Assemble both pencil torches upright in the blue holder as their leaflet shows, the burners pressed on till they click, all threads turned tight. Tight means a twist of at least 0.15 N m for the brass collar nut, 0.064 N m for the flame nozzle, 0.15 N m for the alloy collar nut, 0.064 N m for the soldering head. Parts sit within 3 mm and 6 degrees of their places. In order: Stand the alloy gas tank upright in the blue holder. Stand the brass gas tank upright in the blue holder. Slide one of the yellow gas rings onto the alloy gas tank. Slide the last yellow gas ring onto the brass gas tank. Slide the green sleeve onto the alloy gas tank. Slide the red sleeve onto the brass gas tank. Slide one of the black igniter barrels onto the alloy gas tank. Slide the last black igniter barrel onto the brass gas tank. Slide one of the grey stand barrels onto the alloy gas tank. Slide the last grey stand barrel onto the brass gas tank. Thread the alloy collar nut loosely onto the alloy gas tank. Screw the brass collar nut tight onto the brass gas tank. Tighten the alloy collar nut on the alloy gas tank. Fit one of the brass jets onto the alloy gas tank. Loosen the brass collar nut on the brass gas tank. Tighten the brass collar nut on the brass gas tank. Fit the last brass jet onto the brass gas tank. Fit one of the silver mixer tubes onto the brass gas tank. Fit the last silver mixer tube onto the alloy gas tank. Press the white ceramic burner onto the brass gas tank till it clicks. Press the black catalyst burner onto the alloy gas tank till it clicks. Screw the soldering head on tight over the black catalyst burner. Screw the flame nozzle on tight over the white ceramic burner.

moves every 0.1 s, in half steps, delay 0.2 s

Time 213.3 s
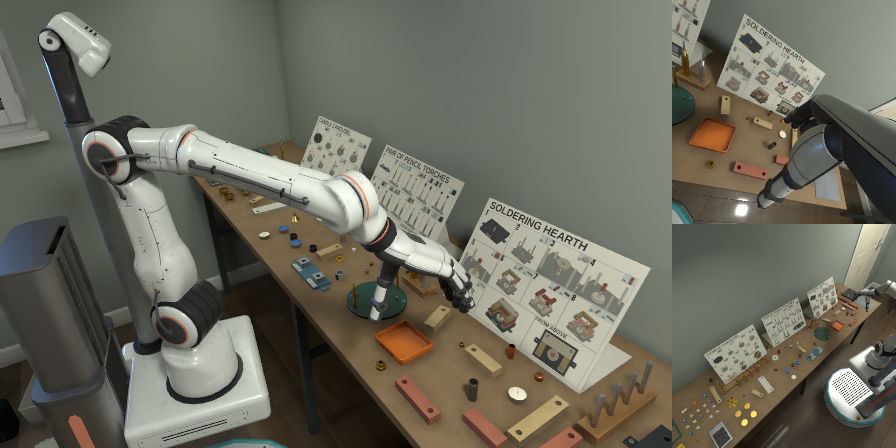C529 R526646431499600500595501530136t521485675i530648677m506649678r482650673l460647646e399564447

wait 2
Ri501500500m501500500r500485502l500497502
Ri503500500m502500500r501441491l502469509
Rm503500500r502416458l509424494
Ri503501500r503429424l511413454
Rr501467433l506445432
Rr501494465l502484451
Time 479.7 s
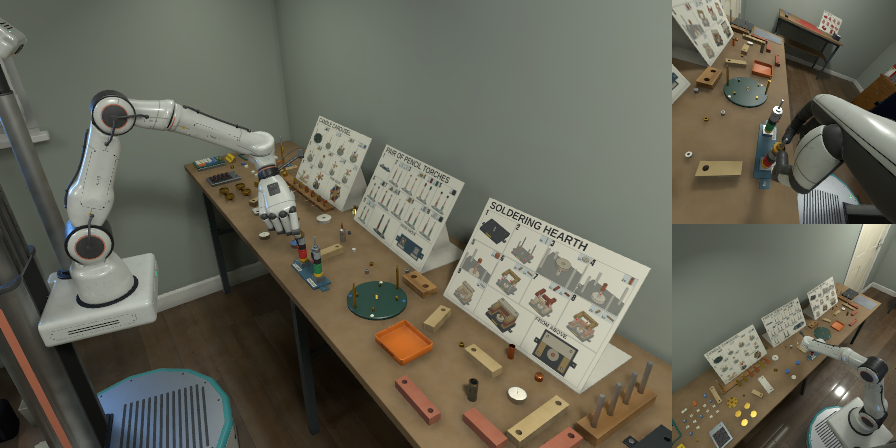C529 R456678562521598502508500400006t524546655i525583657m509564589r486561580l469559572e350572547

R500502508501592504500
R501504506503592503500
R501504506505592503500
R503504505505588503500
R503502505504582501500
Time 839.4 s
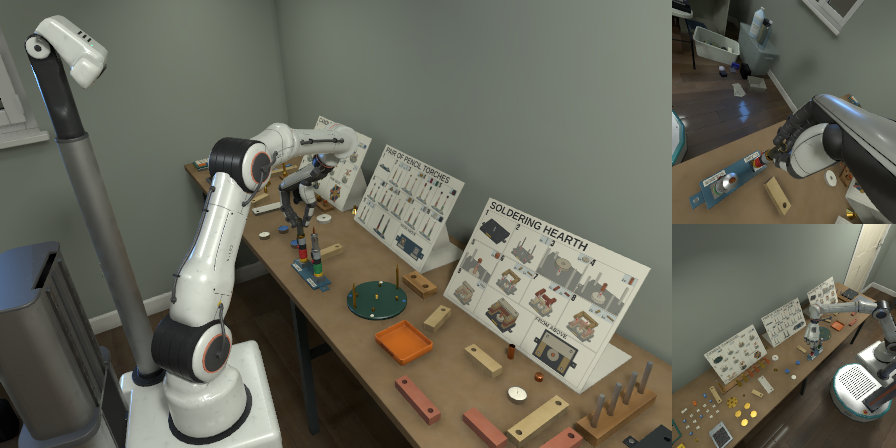C529 R459667564497600496414500551009t520549677i534582678m509578677r486560583l469558575e444580464

R498498492505572495500i498494498r500501498
R498498492505568495500
R499498494503558497500
R499498496501550498500
R499498496501548498500
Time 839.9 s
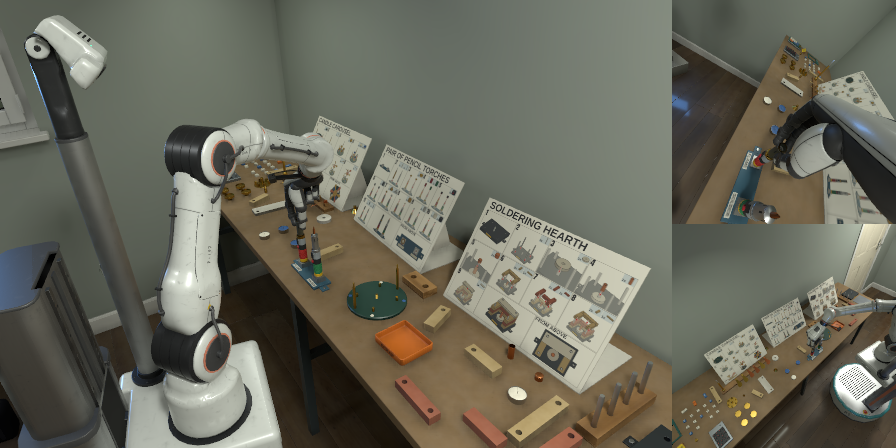C529 R459667563499600499470501595009t519549677i534582678m509578678r486561580l469559573e433568445

R497498497501546498500
R497498497501540498500
R498498499500538498500
R499498496500538498500t504508498
R499498496500538498500
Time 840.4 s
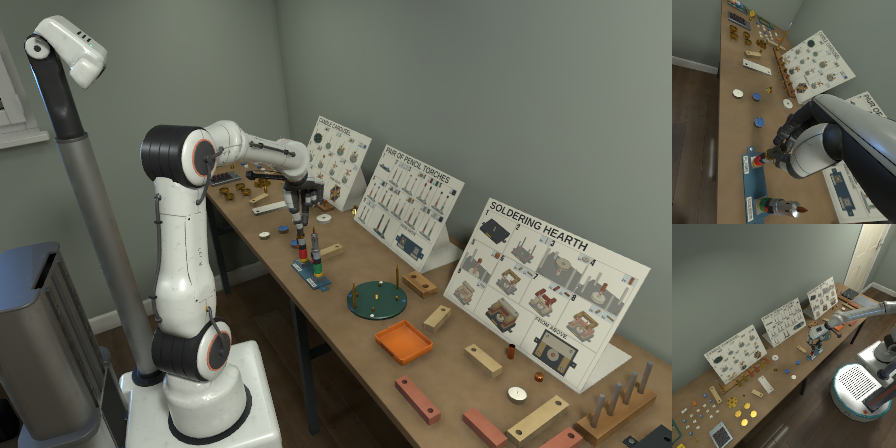C529 R459667562499600500514500599009t519549677i534582678m509578678r486561580l469559573e427566438

R498498499500538498500
R498498499500538498500
R498498499500544498500
R497498497500548498500
R498498499500552498500
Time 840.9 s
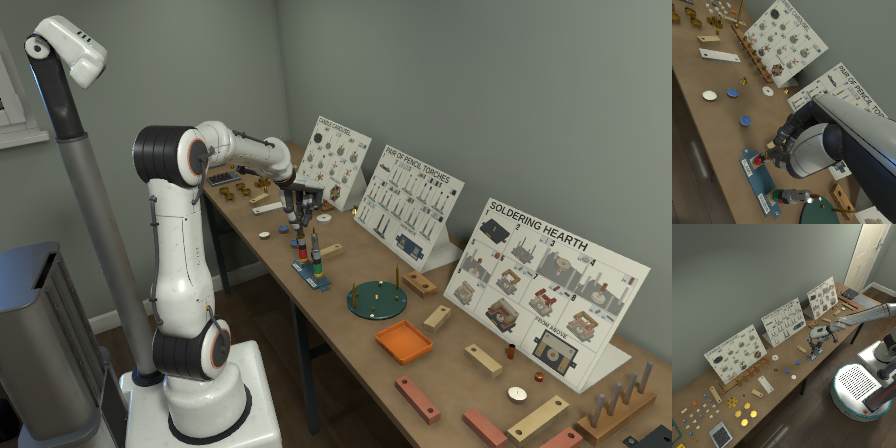C529 R459667562499600500552500585009t520549677i534582678m509578678r486561580l469559573e424565437

R498498499498560499500
R498500499498578499500
R498500499498590499500
R496500499498596499500
R496500501498594499500
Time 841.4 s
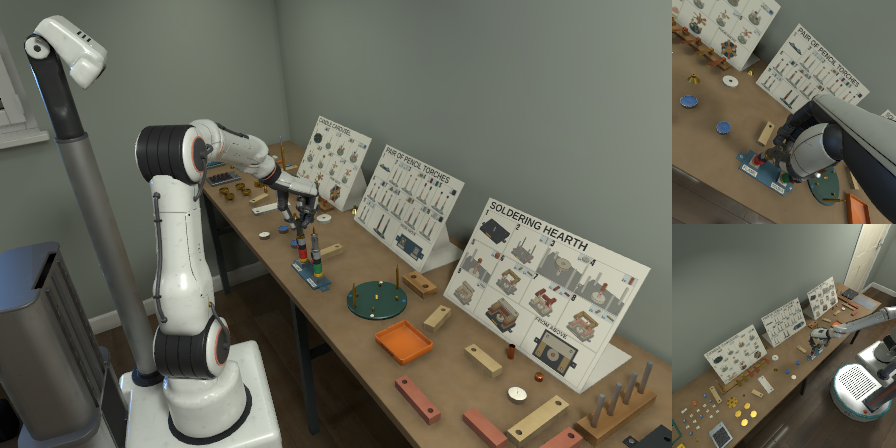C529 R458667562499600501588500548009t520549677i534582678m509578678r486561580l469559573e422567444

R498500500498590500500
R498500500496590501500
R498500500496588501500
R496502501499586502500
R496502501499580502500
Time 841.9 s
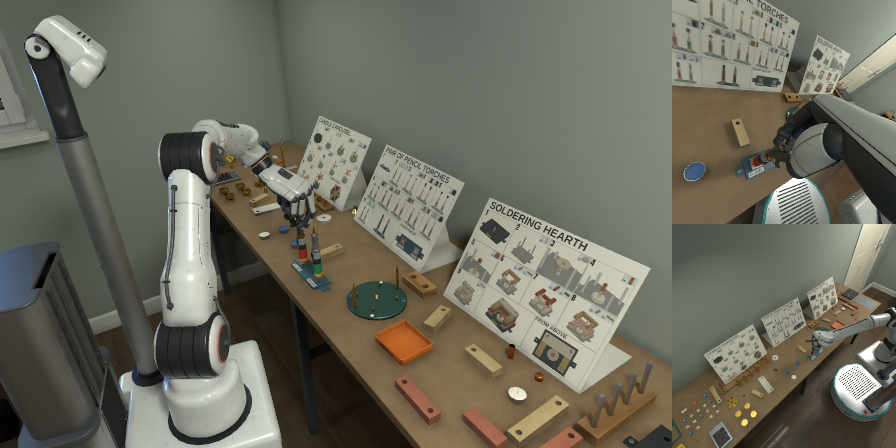C529 R458667562501600501589500454009t520549677i534582678m509578678r486561580l469559573e422582473

R498500500499572502500
R500500500499558502500
R500500498499542502500
R498500499499526502500
hold
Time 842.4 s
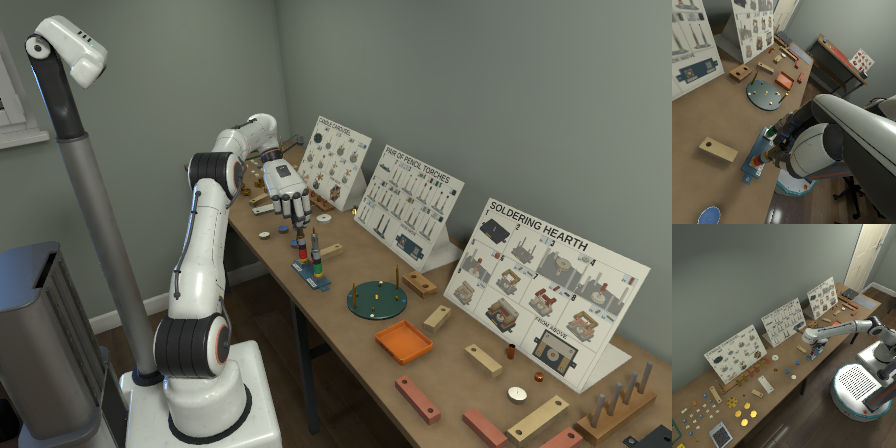C529 R457667563501600500543500410009t520549677i534582678m509578678r486561580l469559573e428598488

Ri499495498
Rt502506498m500500499r500500501
Rt502505499i499496499r500499501l501500501
R501500496500488500500t501502500i499498500m500499500
R501498496500470500500t500499500i499500500m500500501r500500499l500500499
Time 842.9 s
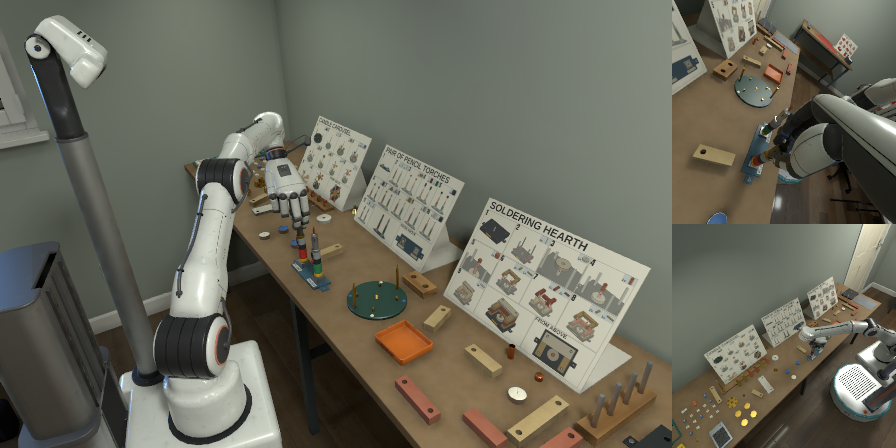C529 R457667563500600500536500407010t520549676i534582678m509578678r486561580l469559573e428600489

R499498496500450500500i500501500m500501501r500501499l500500499
R500498498502434500500t500499500i500501500m500503500
R500496498502422500500t500498500i500502500m500503500
R499494496501414498500t500496500i500504500m500504500
R499494496501410498500t500494500i500506500m500509500r500499502l501498505
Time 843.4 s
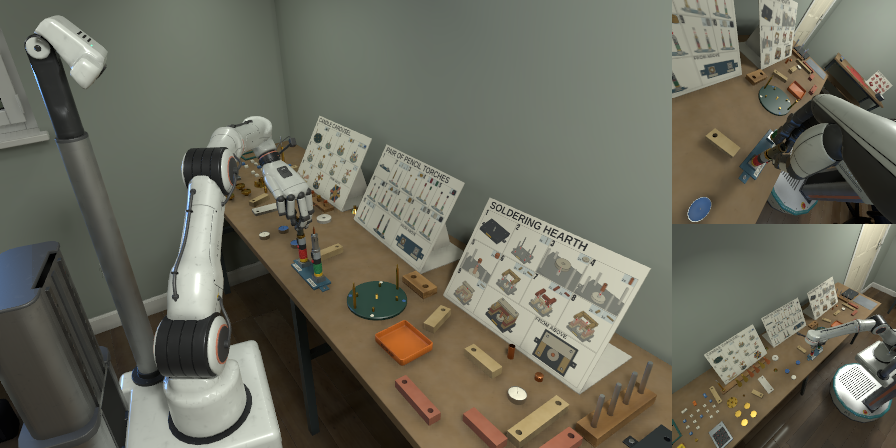C529 R458667563499600499571500430014t520547677i534584679m509580678r486561580l468559572e425591482

R500494498502408500500t501497500r500497509
R500494498504406499500t501500500m500506500r500499507l501498508
R499494496504406499500i500500499r500499504l501499506
R499494496504406499500r500500503l500500504
R501494498504406499500l500500502
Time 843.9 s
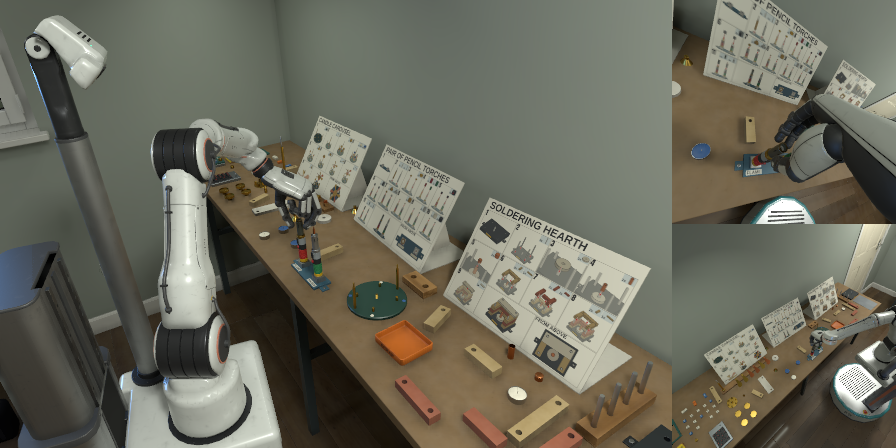C529 R458667563500600498600500510026t521543677i534590679m509589678r486559587l469556579e421573459

R501494496504412499500r499500503l500500502
R501494496504430501500r499500503l501500502
R501496498504446501500
R502496500502452501500r500499502l501499501
R501496498502456501500
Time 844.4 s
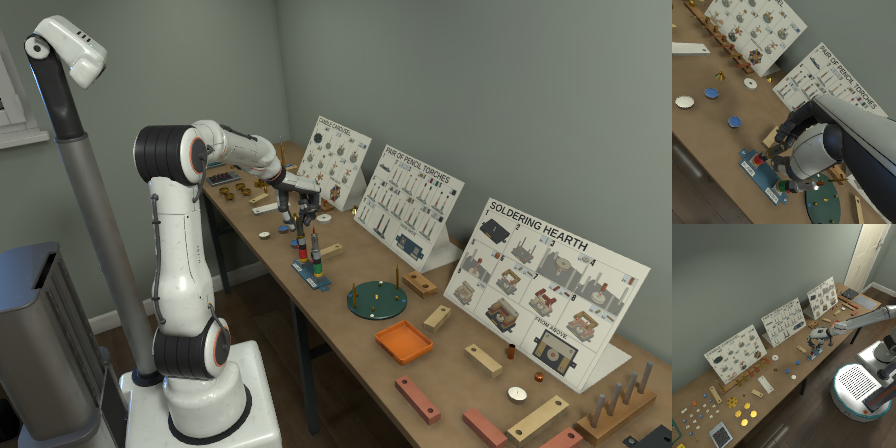C529 R458667563500600498564501577025t521543677i534589678m509590678r485559591l469556584e423566440

R503494497504460499500r500499501
R503496497502462500500r500499501
R501498498500462502500
R502498500502462501500
R502496500502462501500
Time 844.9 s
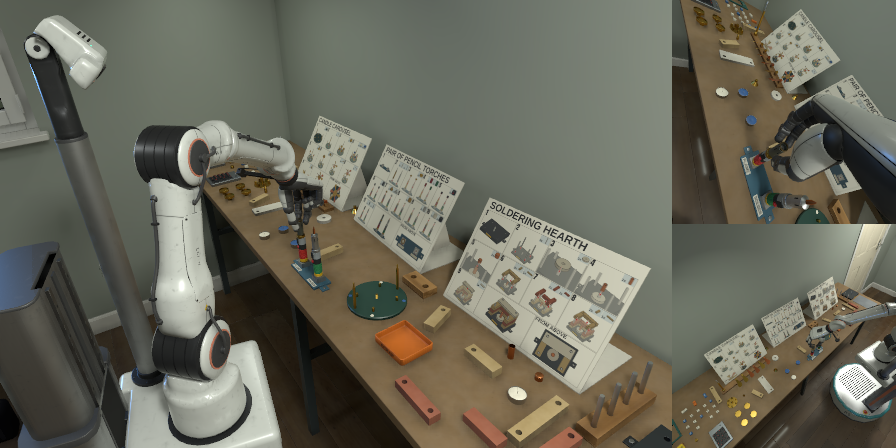C529 R458667562501600499525501597025t521543677i534589678m509590678r486557593l470555584e426565437

R500496498500460502500
R500498498500458502500
R500498500500454502500
R500496500500452502500
R500498500500444502500
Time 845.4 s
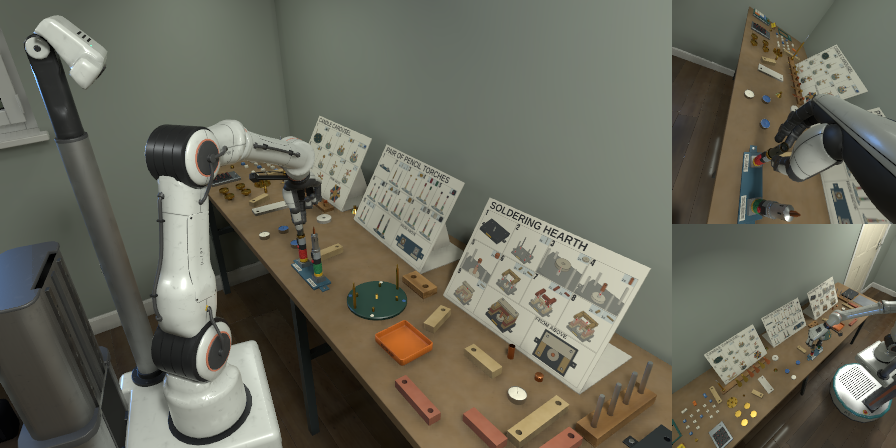C529 R458667563501600499485501599025t521543677i534589678m509590678r486557594l470555584e429567441

R500498498500436502500
R500498500499428502500
R500498500499418502500
R500500500499410502500
R500500500499412502500
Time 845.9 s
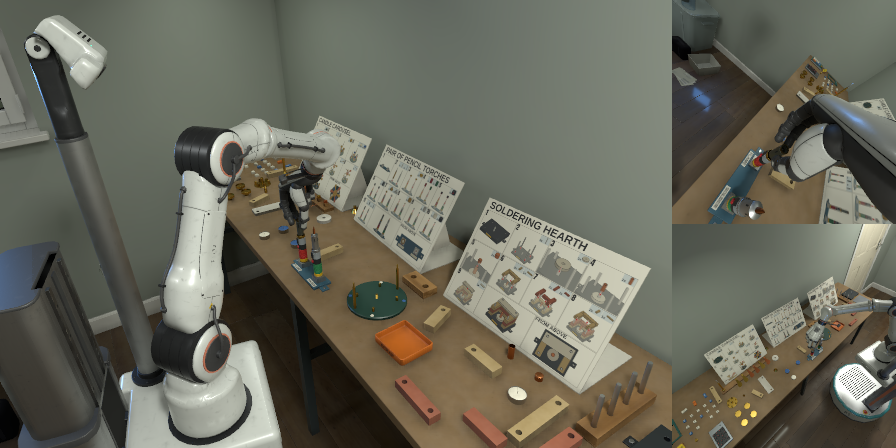C529 R458667563501600501428501570025t521543677i534589678m509590678r486557594l470555584e439573454

R500500500496420501500
R500500498496444501500
R498500499496466501500
R500498498496484501500
R500498498
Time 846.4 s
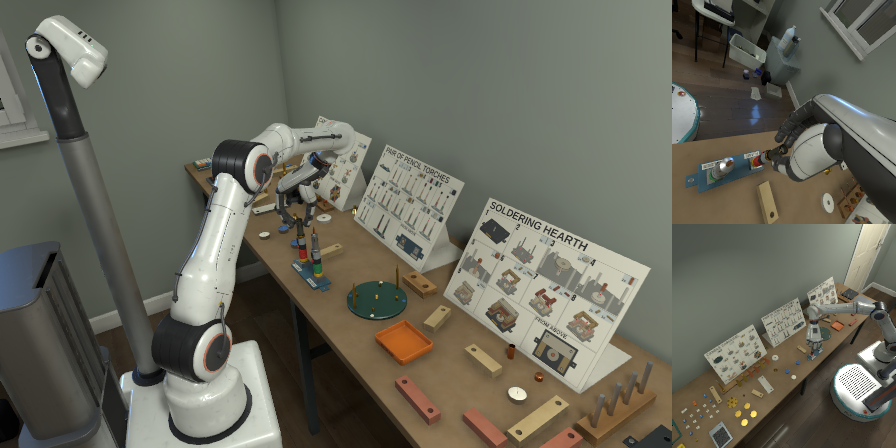C529 R458667563501600501401501515025t521543677i534589678m509590678r486557594l470555584e446585471

hold
hold
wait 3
Rt500505500i500497501m500496500
Rt500506500i500496500m500495500
Rt500506500i500495500m500495500
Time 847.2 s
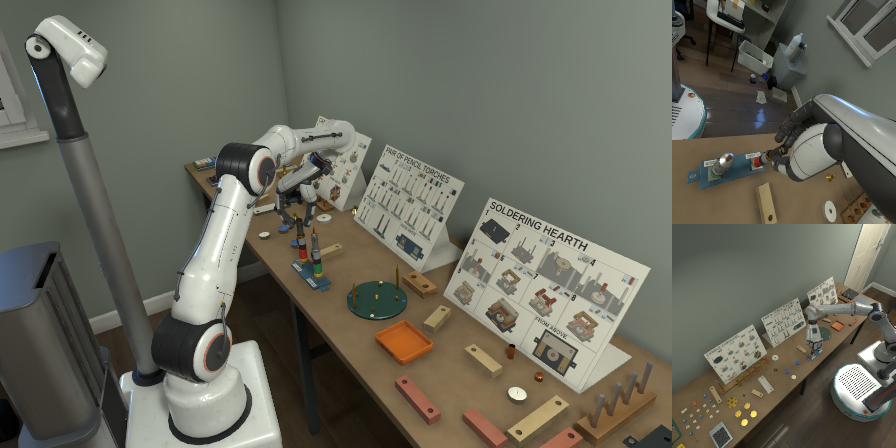C529 R458667563500600500401500513024t521544677i534589678m509589678r486557594l470555584e446587472

Rt500505500i500494500m500494500
Rt500505500i500495500m500494500
Rt500500499i500494500m500499500
Rt500503499i500498500m500498499
Rt501508498i499498499m500497498r500500499l500501499
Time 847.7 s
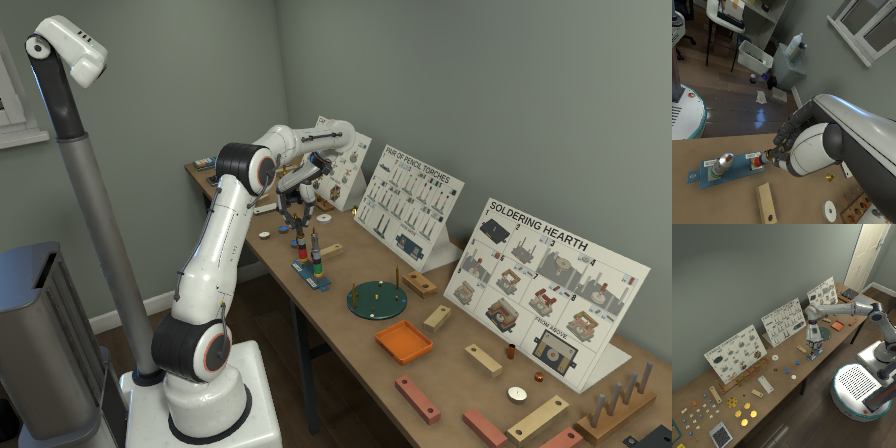C529 R458667563500600500401500513012t521549678i534582679m509583679r486557594l470555584e446587472

Rt501511497i499498498m500495498r500500496l501500496
Rt501509497m500496498l501501496
R500498498500504500500t501508498r500500496l501501496
R500498498500520500500t500507498i499496499r500500496l501501496
R499496496500540500500r500501496
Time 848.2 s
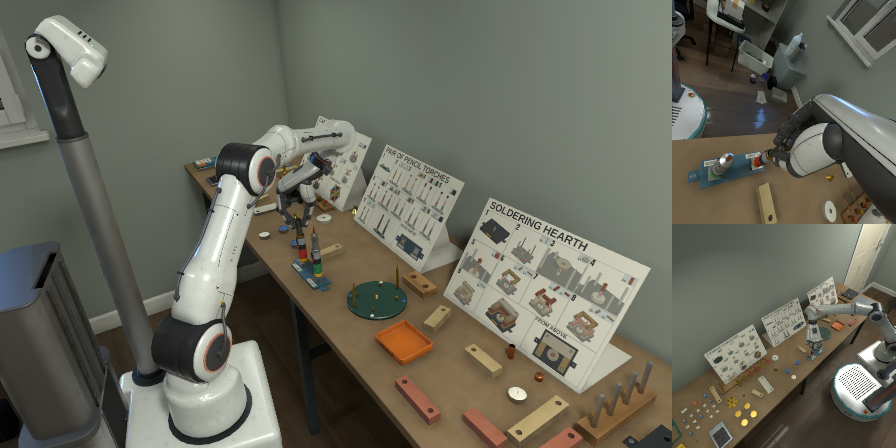C529 R458667563500600500401500514011t521550677i534582678m509583678r486557589l470556580e446586472

R499496494502564501500t501508498r500501496l500501497
R499496496502582501500t501509498i499496499m500495498r500501496l500501497
R499496494502588500500t501510497i499495499r500501496l500501497
R499496494504588499500r500501497l500501497
R499496494506580499500r500501497
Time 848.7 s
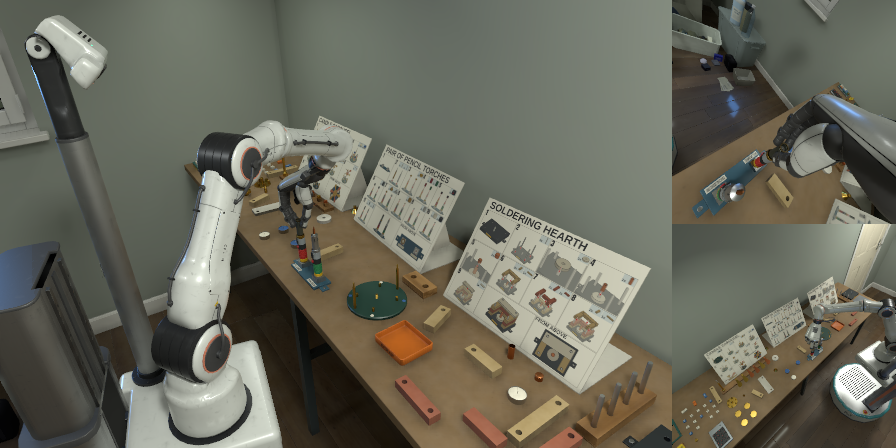C529 R458667563499600498422501563011t521550677i534582678m509582678r486558584l469558576e442577461

R499496496503572497500r499502498l500501498
R500496498503564497500
R499496496503556497500
R499496496501550498500r500502499
R500496498501546498500
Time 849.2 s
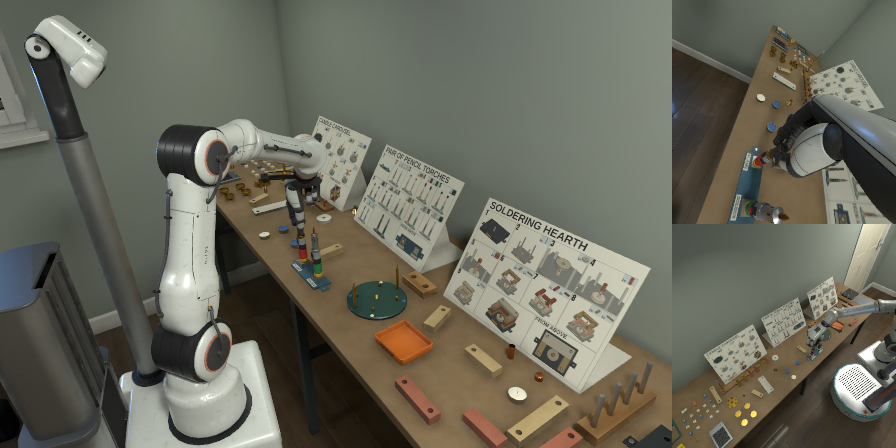C529 R458667563499600499486501599010t521550677i534581678m509582678r485560580l469559573e430567442

R500496498501542498500
R497496497501540498500
R498496499501538498500
R498496499500538498500
R498496499500538498500
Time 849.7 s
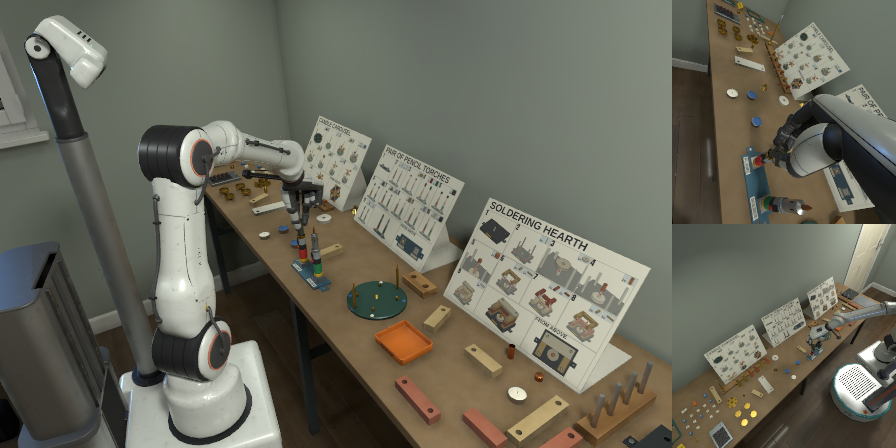C529 R458667563499600500526500597011t521550677i534581678m509583678r486561580l469559572e426565437

R500496498500538498500
R500496498500542498500
R498496499500546498500
R498498499500550498500
R500498500500558498500
